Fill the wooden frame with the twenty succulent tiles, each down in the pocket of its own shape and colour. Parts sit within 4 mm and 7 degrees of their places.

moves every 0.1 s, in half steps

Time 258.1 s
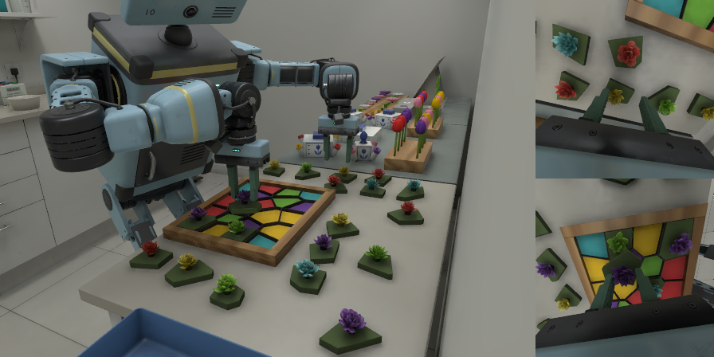C520 R483584448500600500407500538037e420535403 L548590525499600500409500540053e551535602

R494498527502512501500 L539512530501502498500
R497498510 L519510514
R499500502 L506508502
hold
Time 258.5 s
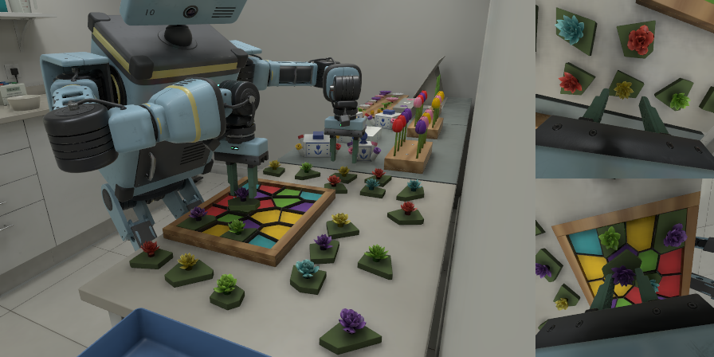C520 R482584452500600500410500543037e422536404 L553592529500600500409500541053e549535606

L498500499
hold
hold
R500516500 L501516498
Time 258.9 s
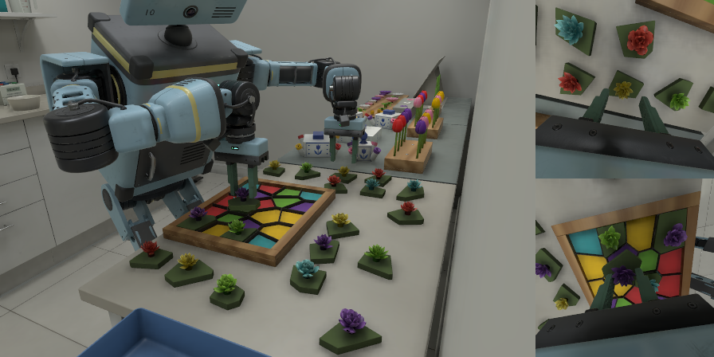C520 R482584452500600500409500542037e422536404 L553592529500600500409500541053e549535606

R499532502 L503532497500500500497
R499544502 L503538497
R502546501 L501536498500500500497
R500540500 L501526498
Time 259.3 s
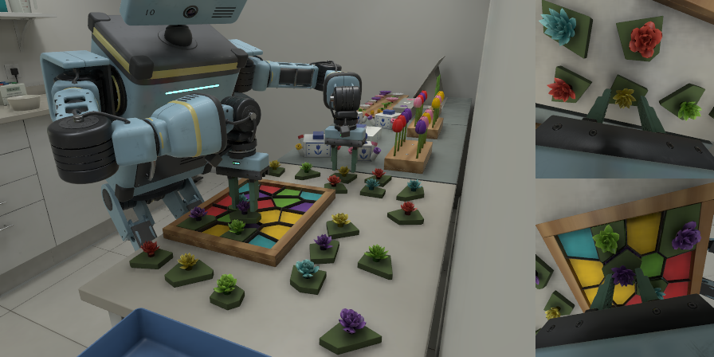C520 R482593452500600501410500543037e422541404 L553600528500600500409500541047e550537605

R500530500 L500518500500500500497
R500520500 L500508500
R500514500 L500502500500500500497
R500506500498500499500
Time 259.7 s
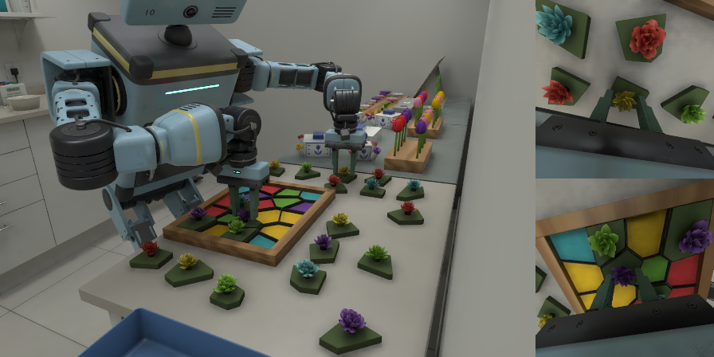C520 R482598452500600500410500543037e421544404 L553602528500600500409500541041e550538605

L500500500500500500497
hold
L500500500500500500497
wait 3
R500500500500500500507
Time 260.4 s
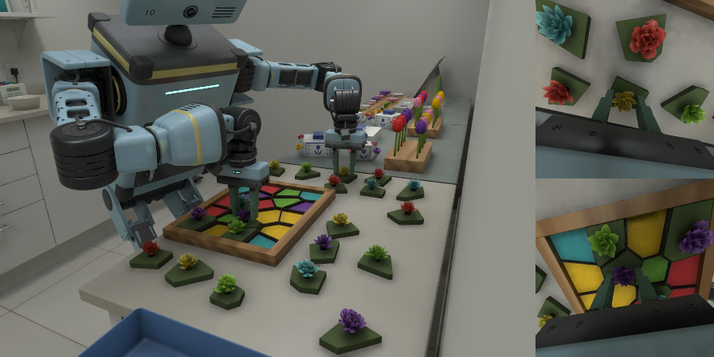C520 R482598452500600500410500543037e421544405 L554602528500600500409500541038e550538605

hold
hold
hold
R500490500 L498488499
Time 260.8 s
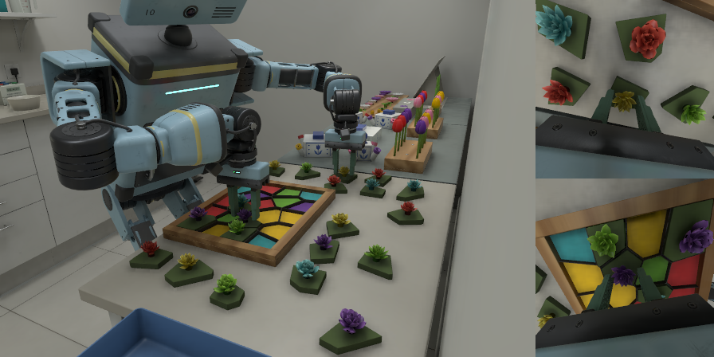C520 R482597452500600500410500543044e421544405 L553601528500600500409500541038e550538605

R500472500e503478497 L498468499
R499462496500496500500 L494448490500494500500
R498464491500490500500 L488436478500484500500e510484478
R499476473502474501510 L473448455500468500500e518486457
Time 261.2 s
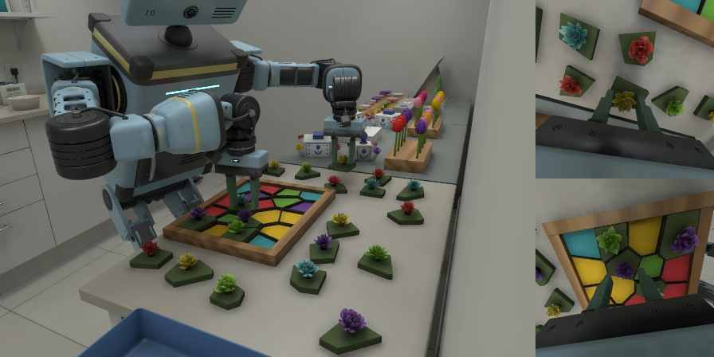C520 R482590451500600500407500537044e421539404 L551590525500600500406500533038e551536603

R496490449502452501500 L455474429500450500500
R495498428500432500500 L444494412500438500500
R494500417500420500500 L440500404500432500500
R493500415500416500500 L440500402500428500500
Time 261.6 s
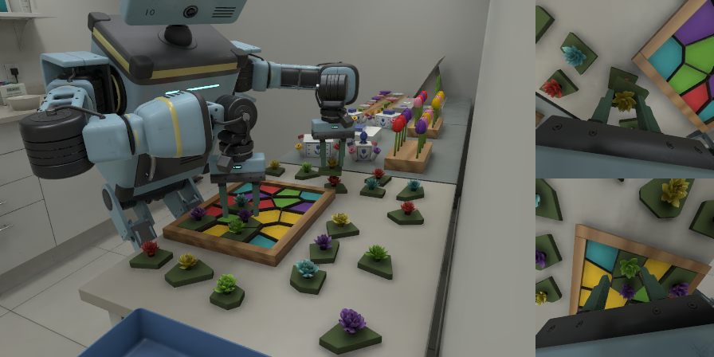C520 R481589435500600500401500487054e413537400 L539588506500600500401500488038e556538585

R493500415500414500500 L440500402500428500500e508510384
R493500415500412500500 L438500404500430500500e499506384
R493500415500412500500 L440500404500430500500e491508385
R493502415500414500500 L440500404500430500500e482510387
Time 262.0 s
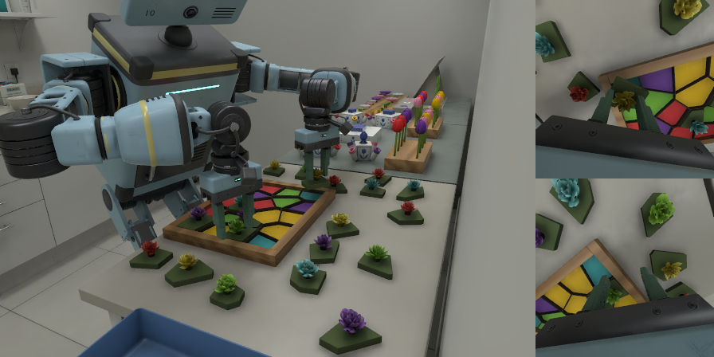C520 R480589419500600501423500436054e405536398 L528588488500600500416500445038e556540559

R493500413500414500500 L440500404500428500500e473508389
R493500415500414500500 L441502407501430498500
R492500417498418499500e488490497 L444504412499436498500
R494504424498424499500e492488498 L449506421498442499500
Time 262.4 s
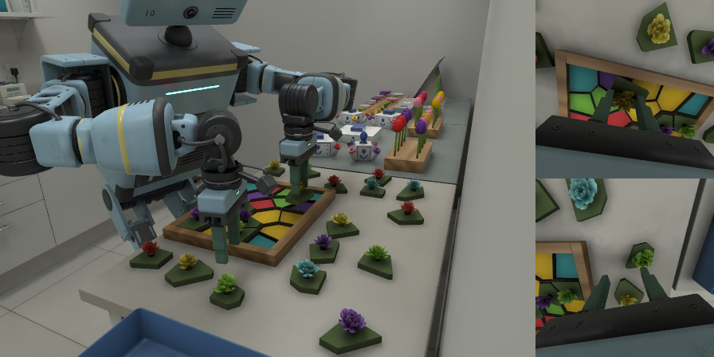C520 R478590399500600500482500402054e401534397 L513589465500600500459501409038e549542536

R495506443500440500500e498496499 L464510442498456499500
R496508462500458500500 L477514462500472500500
R497508481498478499500 L490514483500488500500
R500506492 L497508495498496499500
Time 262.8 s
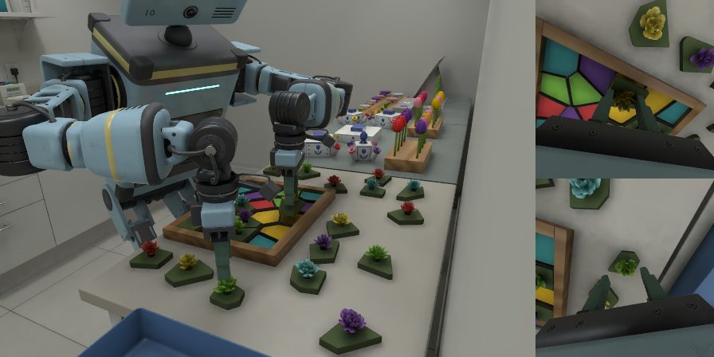C520 R478591391500600500508500400054e401534397 L509591458500600501476501403038e544543527

R500504500500498500500 L500504500
hold
L500500500
hold
R500502500 L500500500
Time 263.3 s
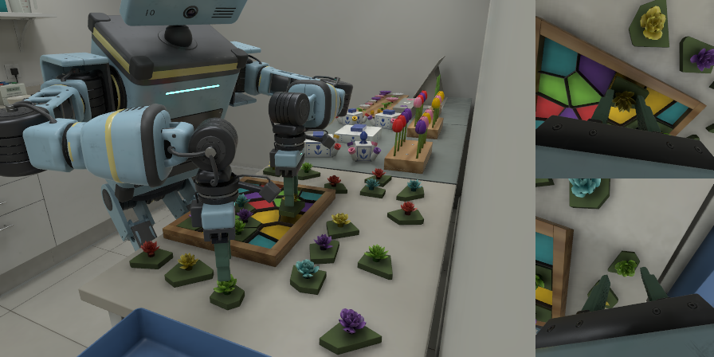C520 R478592391500600500509500400054e401535397 L509592458501600500476500403038e544543527

R498516499 L501508502
R494532498 L501516502
R494538498 L501522502
R498534499500500500497 L502524501
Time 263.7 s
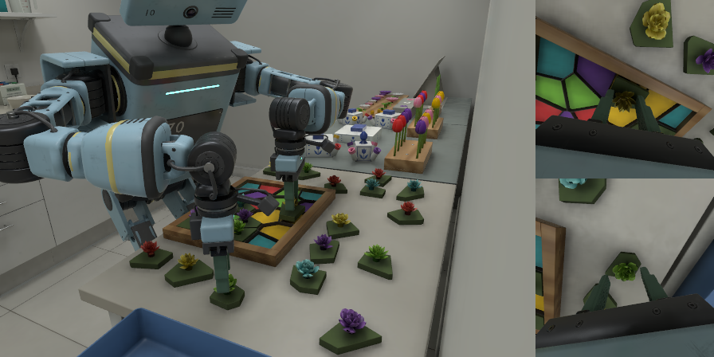C520 R477598391500600500509500400053e400537397 L510595459500600500476500403038e544545528

R500526500500500500496 L502522499
R500518500500500500497 L501514498499500502500
hold
R500502500500500500497
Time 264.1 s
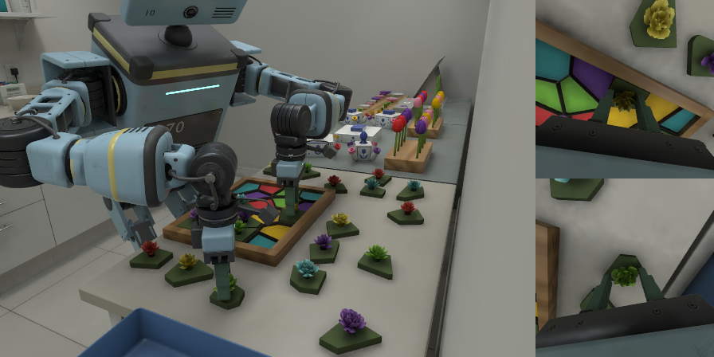C520 R477601391500600500509500400045e400539397 L510598458500600500476500403038e544547528

hold
R500500500500500500497
hold
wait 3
L502500501500500500507
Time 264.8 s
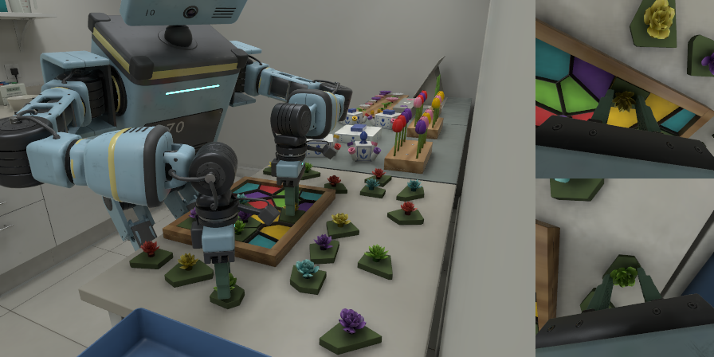C520 R477601391500600500509500400043e400539397 L510598458500600500476500403038e544547528

hold
L500500500
hold
R500494500 L500496500
R500478500 L500480500
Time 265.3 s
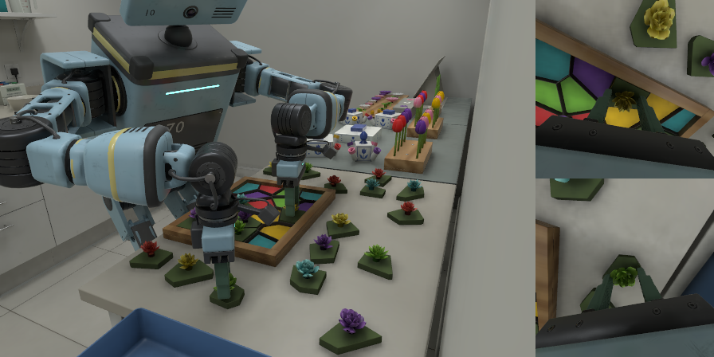C520 R477601391500600500509500400043e400539397 L510598458500600500476500403045e544547528

R501458504498504499500 L502464501
R498438520498516499500 L507460504
R498430543500530500500e495466496 L519468514500500500508
R497444576502550501500e499470498 L545482531
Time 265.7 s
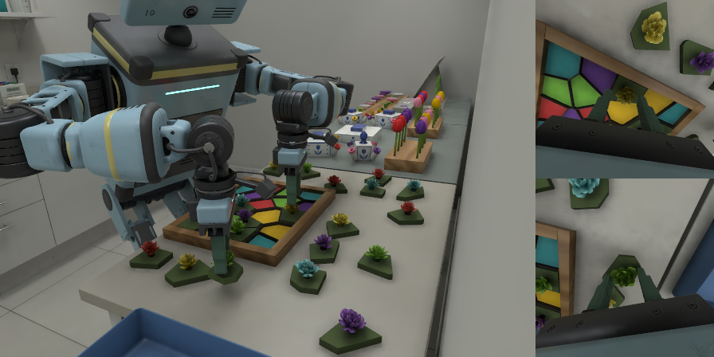C520 R477589395500600499497499400043e399534397 L512590460500600500476500403051e545543529

R495468600500566500500 L569494549500502500500
R494486609500574500500 L587500562
R494496609500576500500 L594500566502502501500
R494502610502576501500 L596500566502504501500
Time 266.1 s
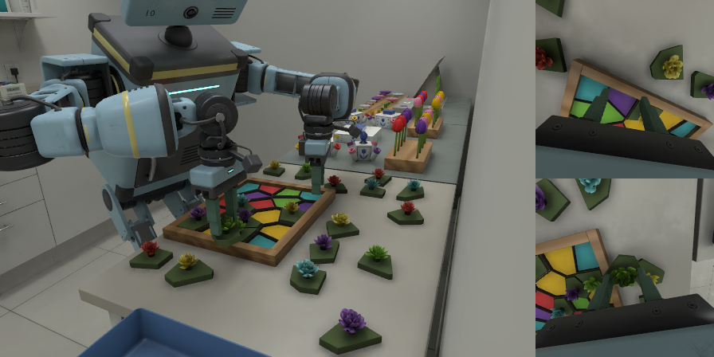C520 R475585418500600499448499415043e401533397 L529589472500600500475500403053e552542545

R494502610502578501500e533504507 L596500566
R492500610502578501500e539500509 L595500568501502498500
R492500610500576500500e547502511 L595500568501502498500
R493500608500576500500e556506516 L595502568500502500500
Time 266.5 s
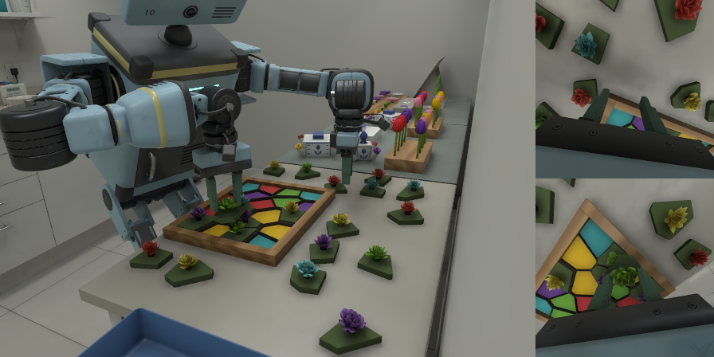C520 R473585441500600499410500456043e409533399 L550589487500600500472500404053e556541563

R494498602500572500500e559504519 L592502563500502500500
R495498586502560501500 L580506554500502500500
R495498561502544501500 L558508539
R499498535501528498500 L535510524
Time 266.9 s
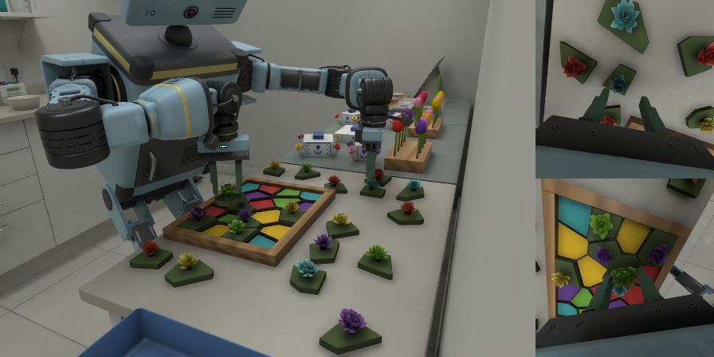C520 R472584460500600500400500498043e420534403 L566591498499600500471500404053e557540575

R500498516 L516508511
R499498504502504501500 L503506503
hold
hold
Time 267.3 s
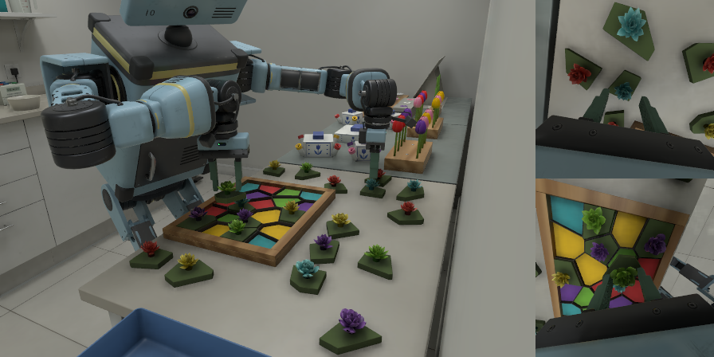C520 R472584462500600500400500504043e421534403 L568592500500600500471500404053e557540576

hold
R500516500 L499516502500500500497
R500534500 L501532502500500500496
R500544500 L501540502
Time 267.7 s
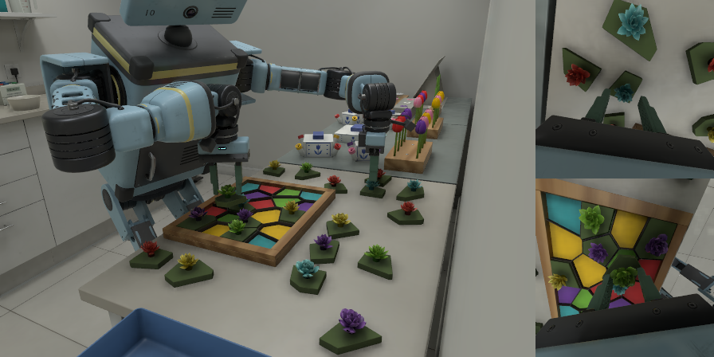C520 R472586462500600500400500504043e421537403 L568594500500600500471500404049e556541576

R500546500 L499536502500500500497
R500540500 L499528502
R500530500 L500518500500500500497
R500520500 L500508500e501498498
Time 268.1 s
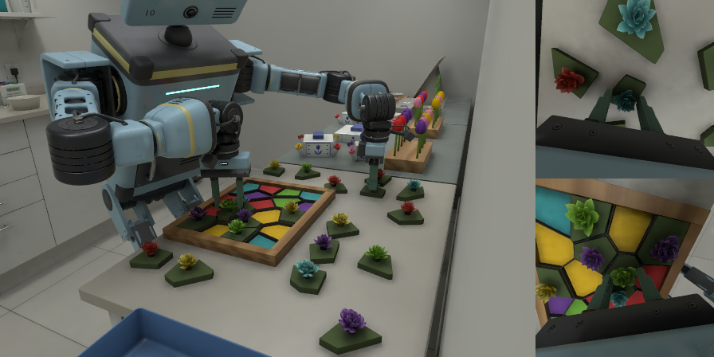C520 R472595462500600500400500504043e421542404 L569601500500600500471500404043e556544576

R500514500 L500502500500500500497e501492502
hold
R500502500 L500500500501500498497
hold
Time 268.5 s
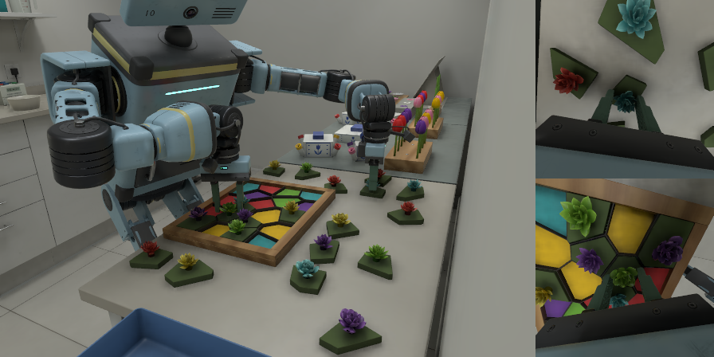C520 R472598462500600500400500504043e420543404 L569602500500600500471500404038e556543576

L500502500500500500497
hold
hold
hold
R500500500498500499507
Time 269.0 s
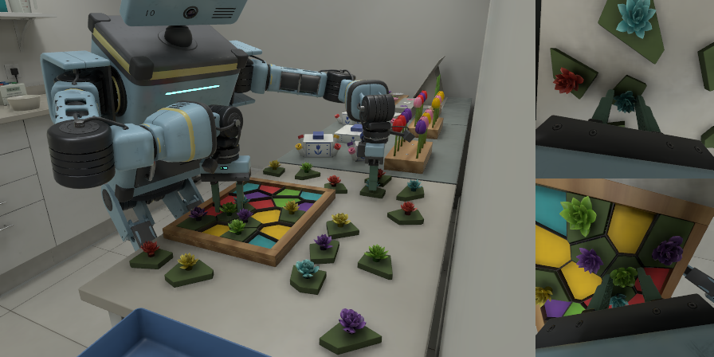C520 R472598462500600500400500504044e420543404 L568602500500600500471500404037e556543576

hold
hold
hold
R500494500 L500490500
R500484500 L500470500
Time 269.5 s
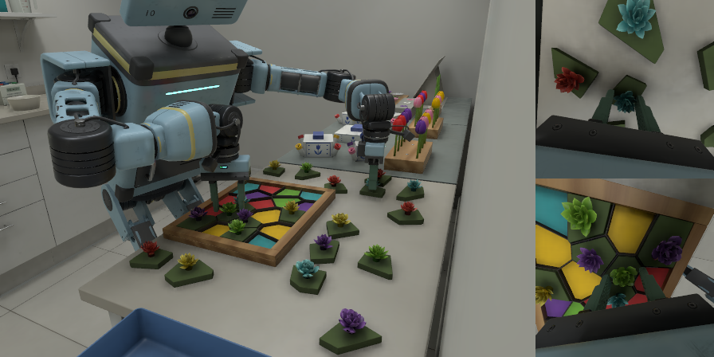C520 R472597462500600499400500504050e421542404 L568600500500600500471501404037e556543576

R500474500e502480499 L492446492
R501464498e501474496 L475428476
R497466495500496500500e495476495 L452432455
R489478489502494501500 L430454437
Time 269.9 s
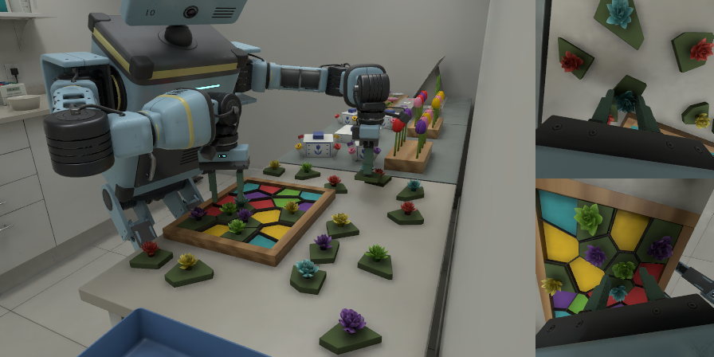C520 R471590461500600499400500502050e421538403 L561587494500600500471500404037e557538572

R479490478502488501503 L416476422
R467498464500480500500 L407492416
R453500452500474500500 L406498413
R443500443500468500500 L407500416
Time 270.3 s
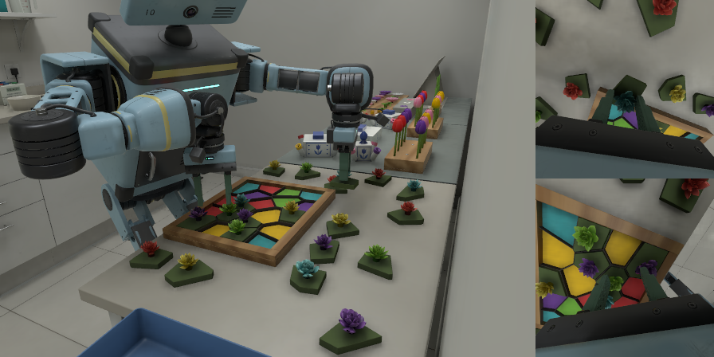C520 R465590454500600500401500490053e410537399 L544585478500600500471500404037e555539554

R439500437500466500500 L405500415
R437500435500466500500 L405500415
R437500435499464502500e396486492 L405500415500498500500e457496403
R437500435499464502500e396484500 L405500415e450492403
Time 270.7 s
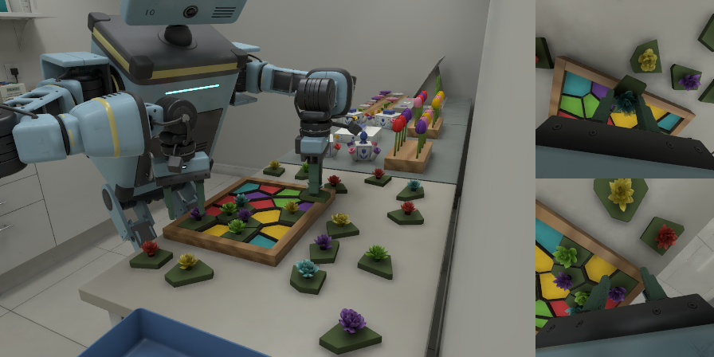C520 R450590438500600500408500461053e388535396 L521585457500600501472501404037e547539532

R439500437500466500500e398488507 L407500416
R441502442500468500500 L407500416
R452502449500472500500 L411498417
R462504458500476500500 L418500423
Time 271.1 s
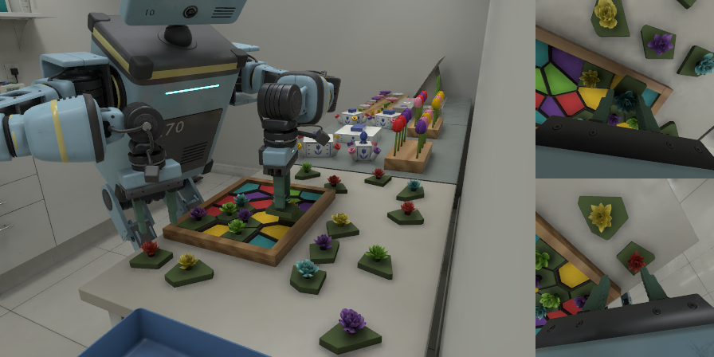C520 R438590426500600500419501442053e368533398 L501585439500600501472501404037e533538512

R471506469499482502500 L430500437
R482508483499490502500 L450498455
R492508492500496500500 L472498473
R499506498 L489498489
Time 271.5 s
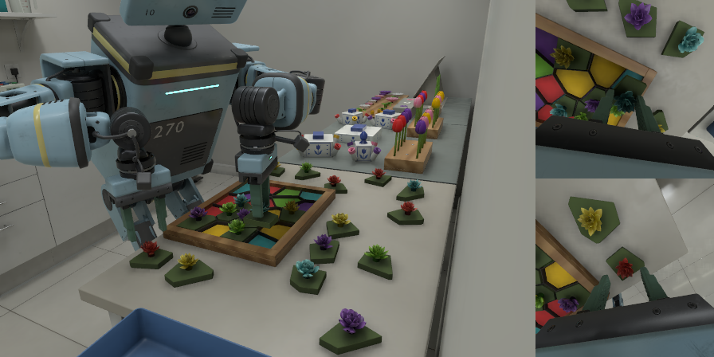C520 R435592423500600500423500436053e361533400 L492585431500600501472501404037e521536502

L497498497498498499500
hold
R500500500
hold
hold
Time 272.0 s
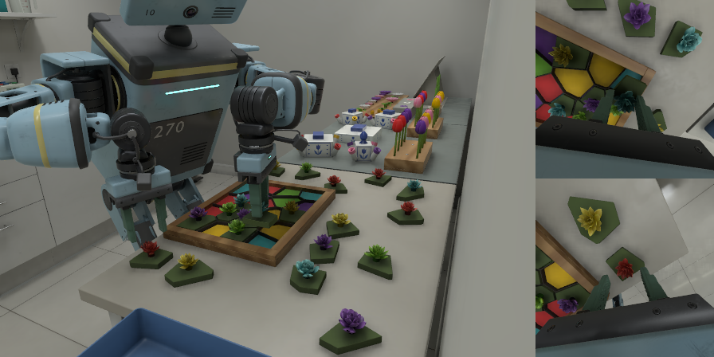C520 R435592423500600500423500436053e361533400 L492584431500600500473500404037e521536502

R499516502498500499497 L500518500
R499530502 L500534500
R499538502500500500497 L500544500
R502536501 L500546500
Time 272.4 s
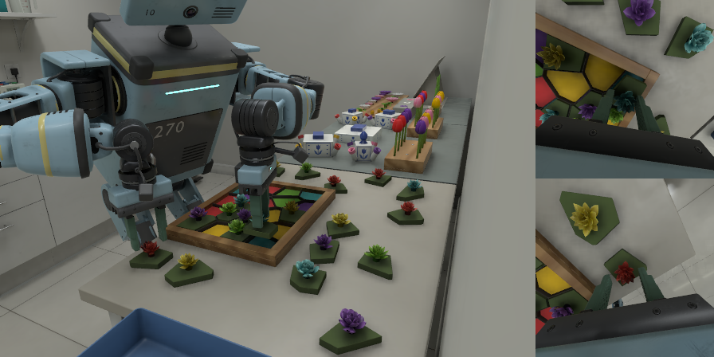C520 R435598423500600500423500436047e361535400 L492592431500600500473500404037e520539502

R499528502500500500497 L500540500
R500516500 L501530498
R500508500500500500497 L501520496
L501514498
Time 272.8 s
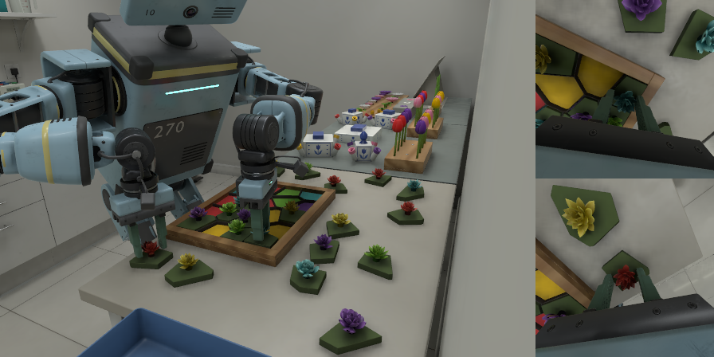C520 R435601423500600500423500436041e362537400 L492598430500600500473500404037e520543502

R500500500500500500497
L500502500
R500500500500500500497
hold
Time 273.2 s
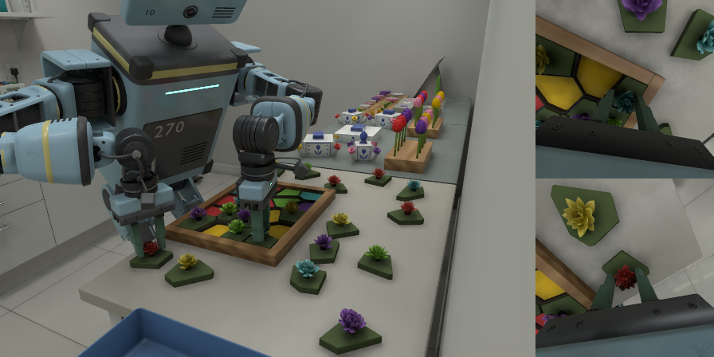C520 R435601423500600500423500436035e362537400 L492598430500600500473500404037e519543502

R500500500500500500497
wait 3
L500502500499500502507
hold
hold
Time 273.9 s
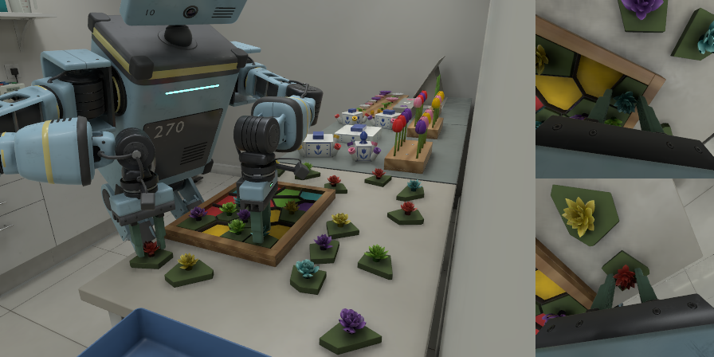C520 R435601423500600500423500436035e362537400 L492598430500600500473500404044e520543502

hold
R500490500 L500488500
R500472500 L500468500
R507452506500502500500 L506458502500502500500
